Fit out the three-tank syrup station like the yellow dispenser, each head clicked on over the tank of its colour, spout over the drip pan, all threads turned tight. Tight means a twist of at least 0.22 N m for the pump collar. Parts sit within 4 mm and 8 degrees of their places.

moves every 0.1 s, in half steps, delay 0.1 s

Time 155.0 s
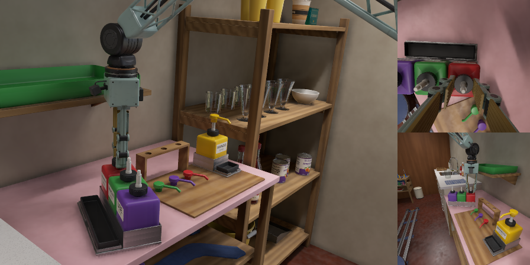C517 R449603519500600500481500598045e534455465

R501500498500584500500
R501500498500580500500
R501500498500550500500
R501500498500518500500
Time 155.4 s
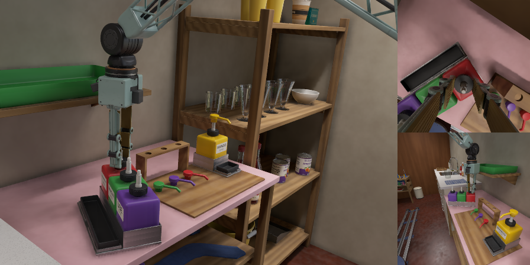C517 R449603519500600500532500595045e534455465

hold
hold
R501500498500500500510
hold
hold
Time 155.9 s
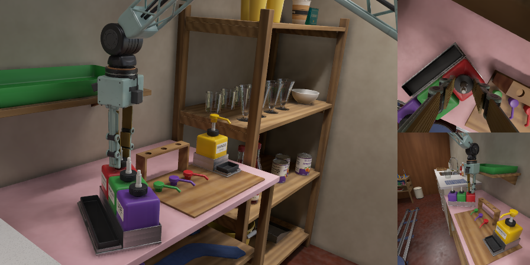C517 R449603519500600500535500594045e534455465

hold
R500500500500484500500
R500500500500452500500
R500500500500428500500
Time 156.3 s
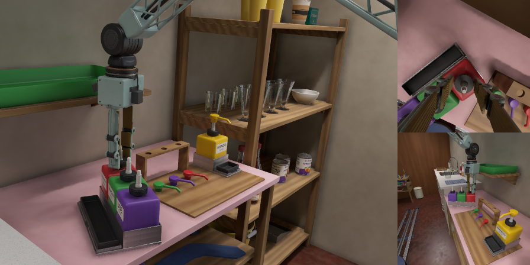C517 R449603518500600500526500596055e534455465

R500500500500420500500
R500500500500420500500
R500500500500420500500
R500500500500420500500
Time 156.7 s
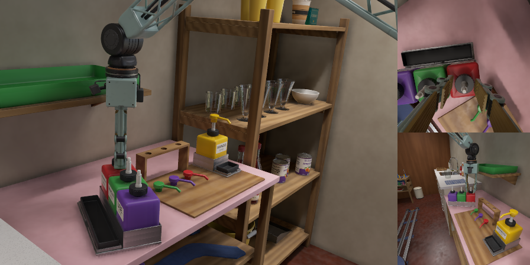C517 R449603518500600500475500597055e534455465

R500500500500420500500
R500500500501420498500
R500500500501420498500
R500500500500420500500
